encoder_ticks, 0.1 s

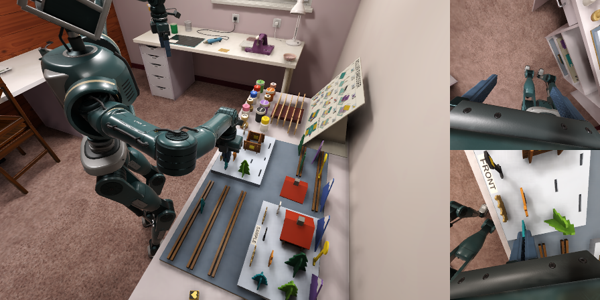R joints 103 64 -120 112 -91 71 2, 412 -306 950, 1 0 -100, 70 -71 0, 3. L joints -19 129 42 120 130 -86 49, 338 244 1201, 0 0 -100, 0 -100 0, 110. Torso joints 453. Base. Camera 161 -849 1601, 29 64 -71, 91 -40 0
3225,2775,685,3321,1011,2856,2074,3,1836,3519,2527,3412,3532,1075,2607,110,453,0,0,2048

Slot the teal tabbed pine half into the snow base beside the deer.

3221,2775,684,3323,1006,2852,2077,0,1836,3519,2528,3412,3532,1075,2607,110,453,0,0,2048
